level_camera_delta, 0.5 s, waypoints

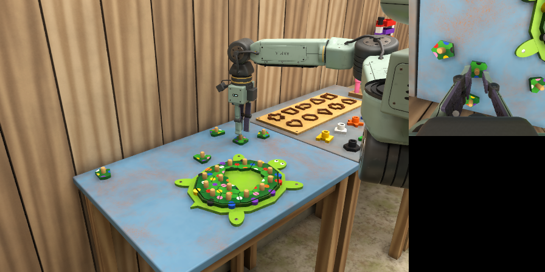R 106 444 1042, 0 100 0, -53 0 -85, 23. Base. Camera 497, -1 41 91, 100 3 0

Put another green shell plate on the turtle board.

R499520500 B499500500
